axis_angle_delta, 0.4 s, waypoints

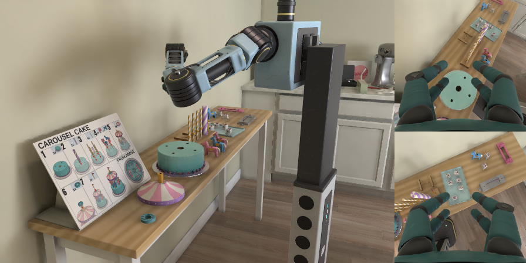R 446 -453 1243, 49 -13 -87, -26 -97 0, 39, tips 19 -26 131, 19 29 131, -19 29 132, -19 -29 131. L 464 112 1210, 41 -57 -71, -77 -64 7, 44, tips 19 30 131, 19 -30 131, -19 -30 131, -19 30 131. Base. Camera -436 1338 1483, 52 -80 -29, -84 -54 0

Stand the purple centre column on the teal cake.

right position: 0.0 0.0 0.0; gripper: 3.2; thumb: 0.0 0.1 0.0; index: 0.0 -0.4 0.0; middle: 0.0 -0.4 0.0; ring: 0.0 0.4 0.0
left position: 0.2 1.0 -9.6; rotation: 0.87 0.37 -0.31 15.0; gripper: 4.5; thumb: 0.0 0.1 -0.1; index: 0.0 0.0 -0.1; middle: 0.0 0.0 -0.1; ring: 0.0 0.0 -0.1
